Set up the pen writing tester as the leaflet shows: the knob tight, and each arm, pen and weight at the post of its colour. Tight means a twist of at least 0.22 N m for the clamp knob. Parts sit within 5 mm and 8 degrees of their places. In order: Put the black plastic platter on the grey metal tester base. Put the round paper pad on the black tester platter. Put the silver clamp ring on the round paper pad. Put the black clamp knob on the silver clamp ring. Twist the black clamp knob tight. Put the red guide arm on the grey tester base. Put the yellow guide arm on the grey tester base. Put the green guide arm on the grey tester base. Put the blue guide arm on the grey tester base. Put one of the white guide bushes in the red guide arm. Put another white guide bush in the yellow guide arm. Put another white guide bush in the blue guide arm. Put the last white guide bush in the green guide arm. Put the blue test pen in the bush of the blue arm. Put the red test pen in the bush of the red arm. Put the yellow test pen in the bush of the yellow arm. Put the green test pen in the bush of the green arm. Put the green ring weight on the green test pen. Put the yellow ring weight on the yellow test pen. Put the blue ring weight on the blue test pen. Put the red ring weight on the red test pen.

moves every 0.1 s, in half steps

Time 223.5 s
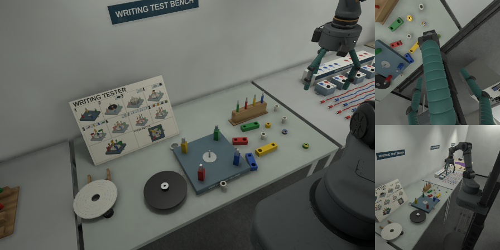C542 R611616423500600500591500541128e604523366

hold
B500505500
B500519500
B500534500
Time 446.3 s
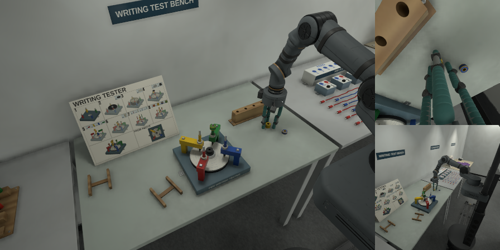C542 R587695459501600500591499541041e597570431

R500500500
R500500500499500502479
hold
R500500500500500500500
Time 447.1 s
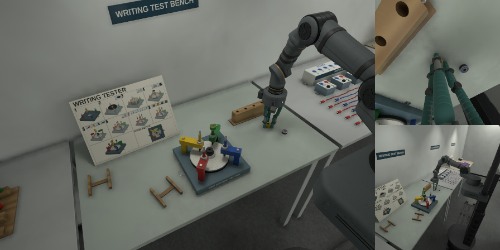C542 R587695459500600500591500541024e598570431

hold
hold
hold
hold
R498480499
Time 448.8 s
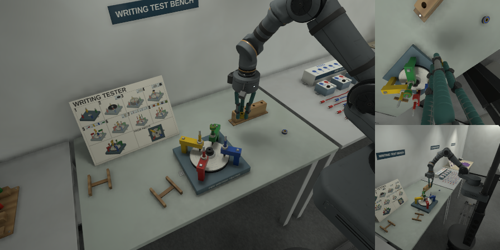C542 R545658437500600500591500541024e575543407

R417446457
R417450457
R415452459
R411458457
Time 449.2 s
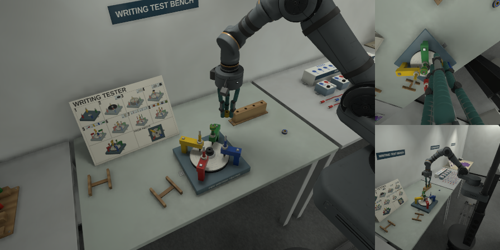C542 R527647427500600500591500541024e566540398

R410466455
R408476452
R410486455
R420504461
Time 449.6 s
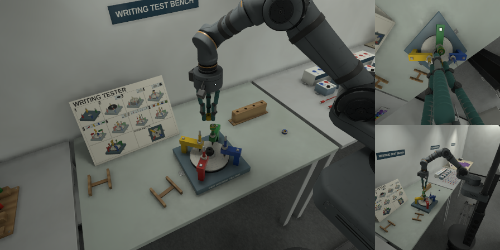C542 R508643417500600500591500541024e554541390

R439520469
R465524484
R485520495
R498514499
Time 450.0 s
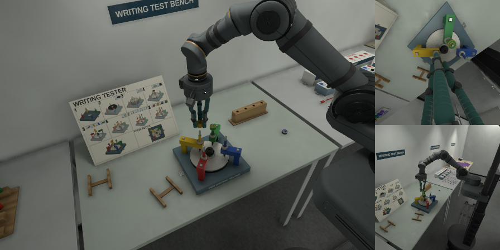C542 R501648413500600500591500541024e547546388

R500508500
hold
hold
hold
hold
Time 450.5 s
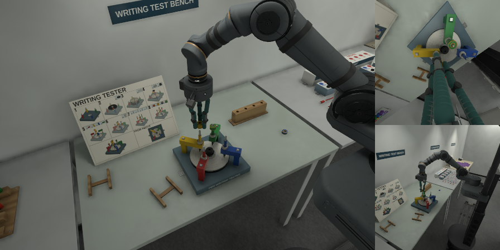C542 R501648413500600500591500541024e547546388

R499502496
R499504491
R498506489
R497504491
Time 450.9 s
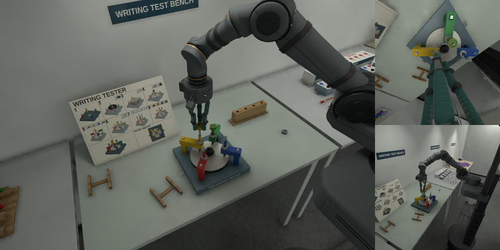C542 R501649412500600500591500541024e547546388

R499506491499500502500
R500508494
R501510498
R500510500
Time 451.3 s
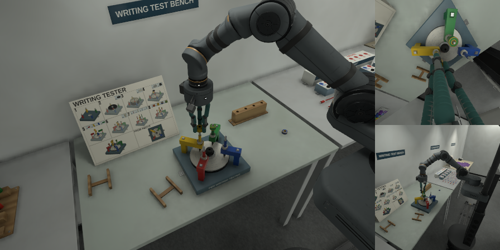C542 R501651410499600499591501541024e547546388

R499510502
R500510500
R498510499
R498512499
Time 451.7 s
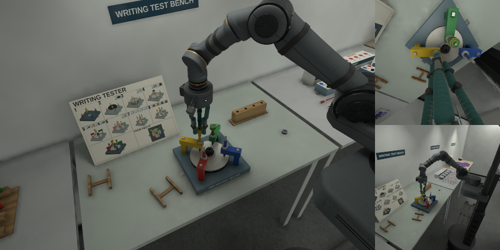C542 R501654411499600499591501541024e546548388

R498512499
R500512500502500501500
R501510498
R501510498
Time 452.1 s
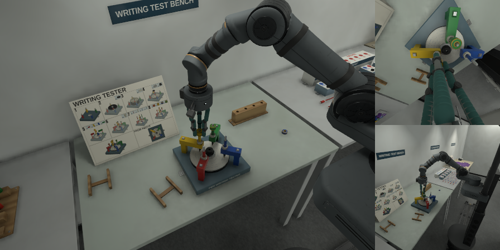C542 R501656410499600500591501541024e545549388

R498510499
hold
hold
R502500501500500500510
hold
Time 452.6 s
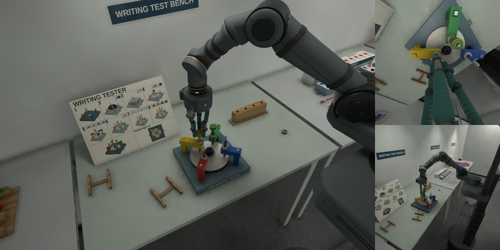C542 R500657410499600500591501541024e545549388

hold
hold
hold
hold
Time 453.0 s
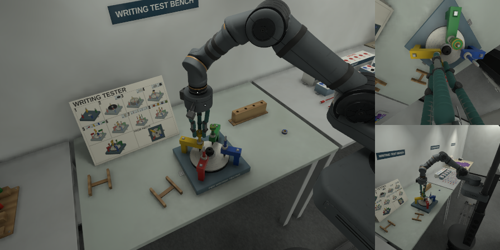C542 R500657410499600500591501541031e545549388

hold
hold
hold
R500488500
R500468500500500500507
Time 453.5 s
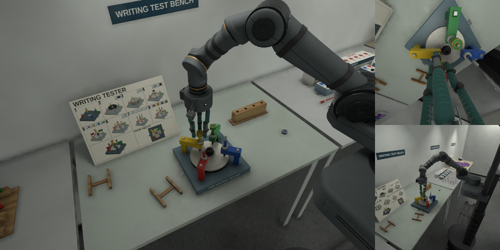C542 R500657410499600500591501541034e545549388

R506448502
R514436503
R540446513
R572470524
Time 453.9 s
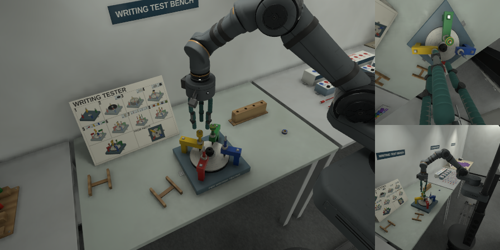C542 R504645412499600501591501541041e551542387

R597494533
R607508534
R605518533
R601526532499500497500e564494530
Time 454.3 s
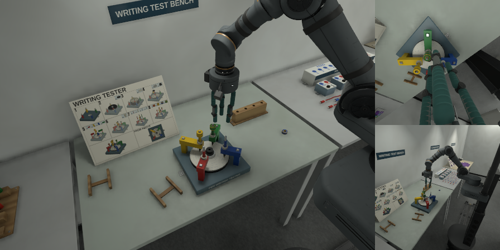C542 R526645419498600501591501541041e565536392

R601534532
R601540532
R599542533
R597542533
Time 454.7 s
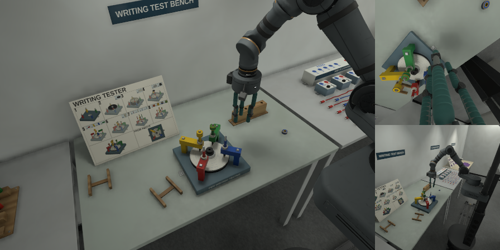C542 R547654427499600500591501541041e577536399

R597542531
R599544531
R599544531
R597542533
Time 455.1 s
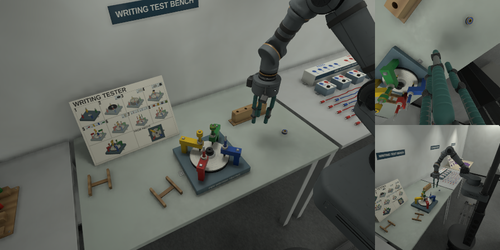C542 R568663434499600500591501541041e588540408

R597542533
R597544533
R597544531
R597546533
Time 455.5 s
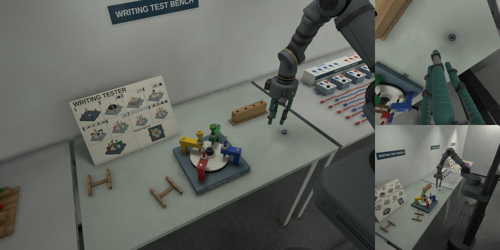C542 R589673441499600500591501541041e601546417

R583550528
R564554522
R542548514501500498500
R519534506
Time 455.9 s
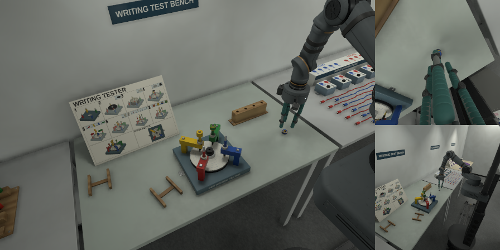C542 R603684446500600499591501541041e611555425

R505520504
R502510501
R500504500
R500502500
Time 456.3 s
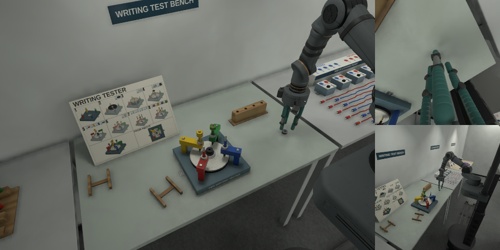C542 R604687447500600500591500541041e611558426

hold
hold
R500502500
R500518500
R500536500
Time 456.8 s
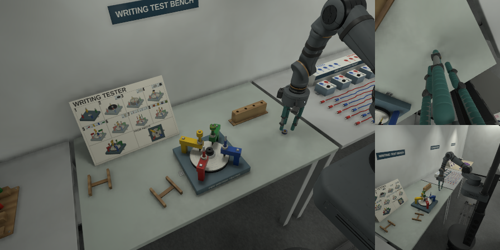C542 R604688447500600500591500541041e611559427

R499540502
R499534502
R500520500
hold
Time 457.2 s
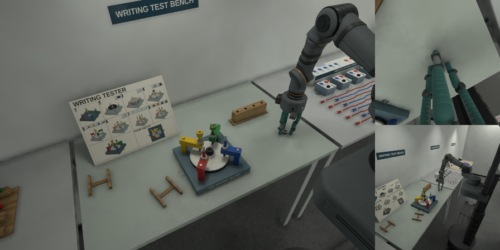C542 R604696447500600500591500541041e610565429

hold
R500500500500500500479
hold
hold
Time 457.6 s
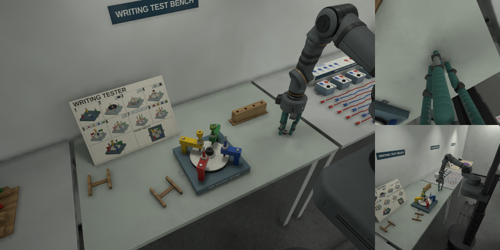C542 R604696447500600500591500541038e610565429

hold
hold
hold
hold
R500500500500500500495
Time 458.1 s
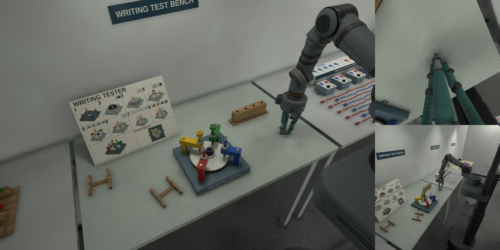C542 R604696447500600500591500541024e610565429

hold
hold
hold
hold
R498480499
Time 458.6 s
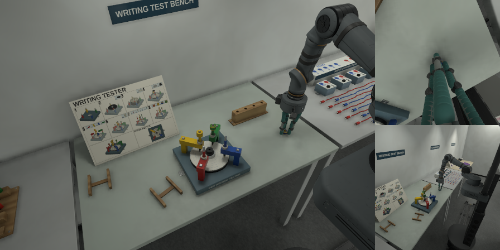C542 R604696447500600500591500541024e610565429

R493458496
R473440485
R450434473
R430436464
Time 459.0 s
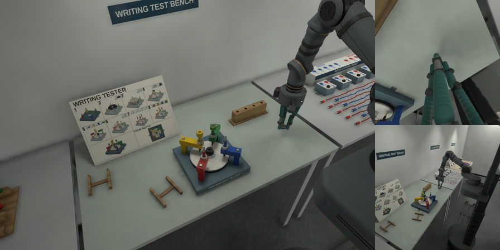C542 R597682443500600501591500541024e606555424

R419444458
R416450455
R414452454
R414452454
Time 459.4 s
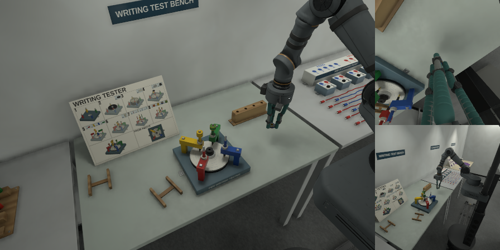C542 R579671433500600500591500541024e593544414

R414452454
R414452454
R414452454
R413452456
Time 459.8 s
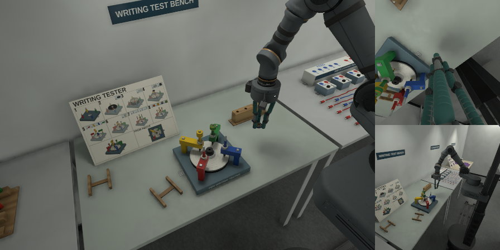C542 R560661423500600500591500541024e583537402

R413452456
R413452456
R415452457
R415454457
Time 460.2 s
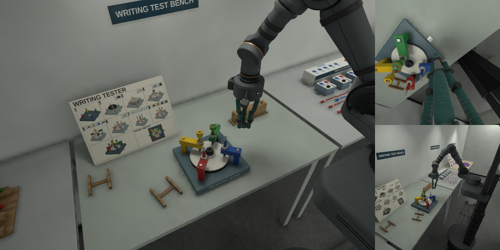C542 R542650413500600500591500541024e574532391

R415458457
R423474459
R435492468e467510480
R460510480e477514492
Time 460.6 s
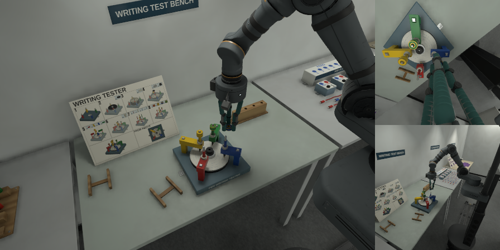C542 R527646404501600500591499541024e566531384

R484516492
R496514499
R500508500
hold
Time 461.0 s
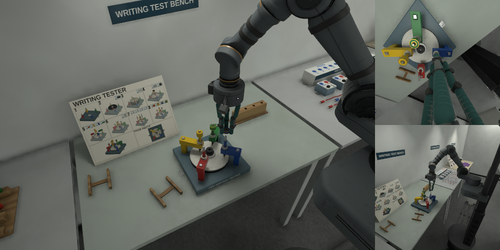C542 R526648404500600500591500541024e564533385

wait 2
R500502500
R499504496502500501500
R497506491
R497506491
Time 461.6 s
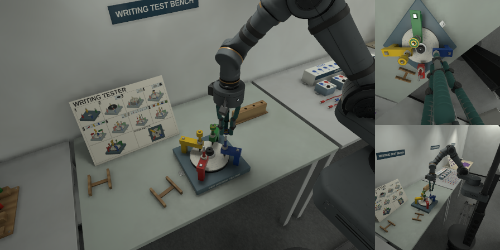C542 R526649403500600500591500541024e564533384

R497506491
R498508493
R499510496
R500510500
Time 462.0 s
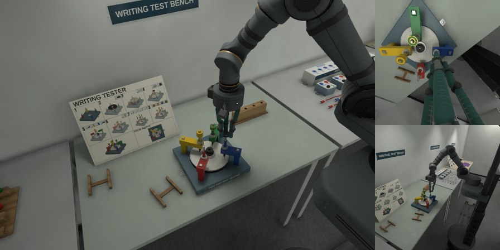C542 R525651401500600500591500541024e562534384

R500510500
R500512500
R500512500
R500510500
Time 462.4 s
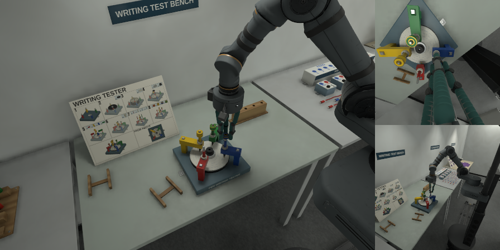C542 R525654401500600500591500541024e561535384

R500510500
R500512500
R500512500
R498510499
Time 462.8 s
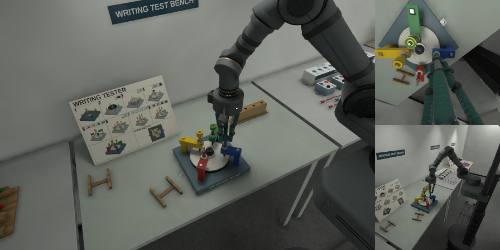C542 R525656402500600500591500541024e560537385

R500510500
R500508500
hold
hold
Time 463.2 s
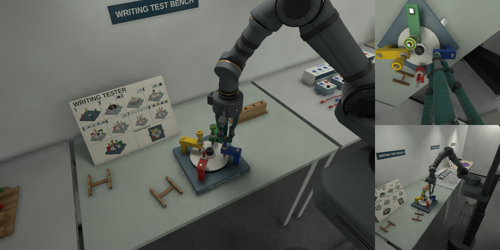C542 R525658401500600500591500541024e559538385

R500500500500500500510
hold
hold
hold
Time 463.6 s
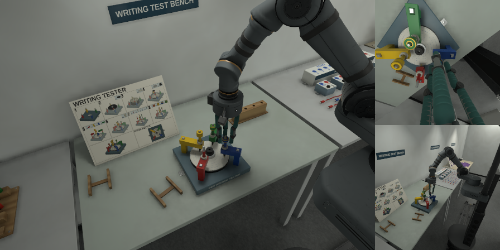C542 R525658401500600500591500541034e559538385

hold
R500486500
R500468500
R503448505
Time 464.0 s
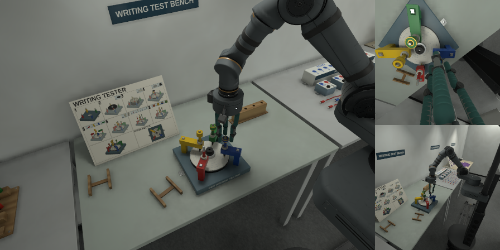C542 R525654402500600500591500541034e561536384

R505436510500502500500
R516448535500512500500
R529474565499526502500
R540498587497538501500
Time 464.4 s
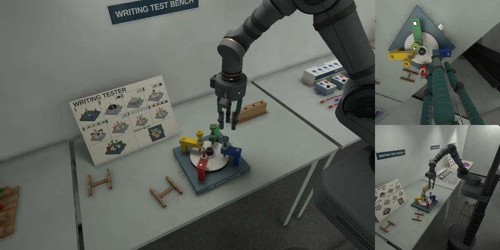C542 R528644409499600501595501532034e568531386

R545514598499548502500
R545520599499552502500
R543520597501552503500
R543520599501552503500
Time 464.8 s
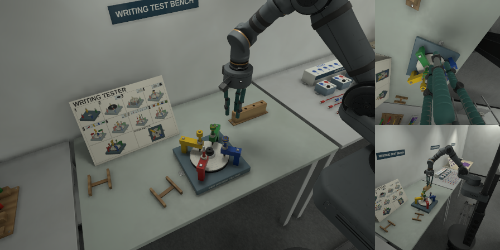C542 R537647430498600500600502496034e573536398

R543522599503552503500
R545522599503552503500
R545520598503550503500
R545520598503552503500
